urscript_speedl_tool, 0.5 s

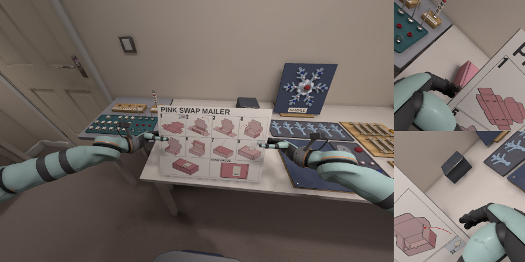R 238 383 323, -90 19 39, 43 51 75, 81, tips 13 -10 103, 18 89 104, 3 89 105. L -132 383 363, 97 18 19, 25 -50 -83, 81, tips 13 10 103, 18 -89 104, 4 -90 106. Base. Camera 541, -1 70 71, 100 2 0

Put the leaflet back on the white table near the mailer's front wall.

speedl(in_tool([0.001, 0.006, -0.011, -0.03, -0.04, -0.02]), a=5) # right
rq_move(0) # right
set_thumb([0.000, 0.000, 0.000]) # right
set_index([0.000, 0.000, 0.000]) # right
set_middle([0.000, 0.000, 0.000]) # right
speedl(in_tool([0.001, -0.003, -0.011, 0.04, -0.04, 0.00]), a=5) # left
rq_move(1) # left
set_thumb([0.000, 0.000, 0.000]) # left
set_index([0.000, 0.000, 0.000]) # left
set_middle([0.000, 0.000, 0.000]) # left
set_base([0.000, 0.000, 0.000])
